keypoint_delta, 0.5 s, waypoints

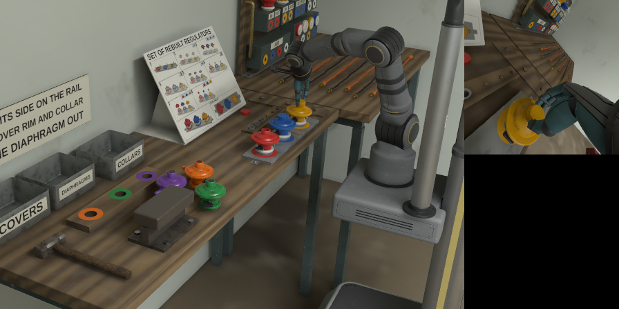R 252 756 2046, 0 100 0, 41 0 91, 26, tips 13 19 104, 20 57 105, 6 59 105. Base. Camera 850, 2 42 91, 100 -4 0

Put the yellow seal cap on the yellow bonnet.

R499502499486500543512501457t502520493i498490497m499490496 B500500500
